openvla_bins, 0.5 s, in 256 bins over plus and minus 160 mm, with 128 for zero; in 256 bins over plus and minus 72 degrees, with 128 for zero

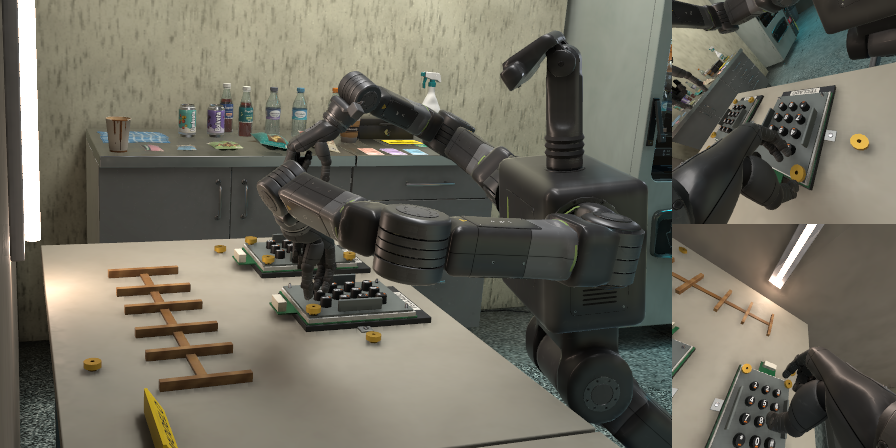R -65 -84 1833, -6 97 25, -99 -3 -11, 35, tips 15 12 125, 15 81 125, 6 44 74, -10 40 66, -22 40 59. L -37 112 1532, -6 97 25, -40 20 -89, 34, tips 15 -22 124, 24 -71 125, 6 -72 125, -10 -40 66, -21 -39 58. Base. Camera 568, 6 -97 -25

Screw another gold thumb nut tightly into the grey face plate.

129 128 125 128 128 128 94 128 128 128 128 128 128 128 128 128 128 128 128 128 128 128 129 129 125 128 128 128 90 128 128 128 128 128 128 128 128 128 128 128 128 128 128 128 131 119 126
